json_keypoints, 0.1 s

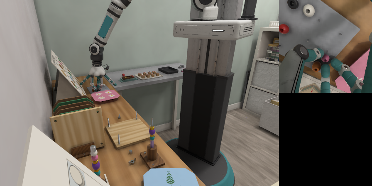R 419 -503 29, 7 -4 -100, 68 74 2, 21, tips 0 -19 147, 113 -37 129, 11 15 147, -11 15 147, -113 -37 129. Camera 1028 454 444, -67 -64 -38, -68 73 -2
{"arm": {"points": [410.8, -498.1, 148.1, 405.5, -517.9, 28.1, 433.2, -487.8, 28.9], "thumb": [0.0, -18.6, 146.6], "index": [112.7, -36.8, 129.3], "middle": [10.9, 15.0, 146.7], "ring": [-10.9, 14.7, 146.6], "little": [-112.7, -36.9, 129.2]}}

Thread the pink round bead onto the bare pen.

{"arm": {"points": [410.2, -497.9, 142.8, 405.5, -518.4, 22.8, 433.5, -487.9, 23.7], "thumb": [0.0, -18.8, 146.6], "index": [112.7, -36.9, 129.3], "middle": [11.3, 15.3, 146.6], "ring": [-11.2, 14.9, 146.7], "little": [-112.5, -37.1, 129.3]}}
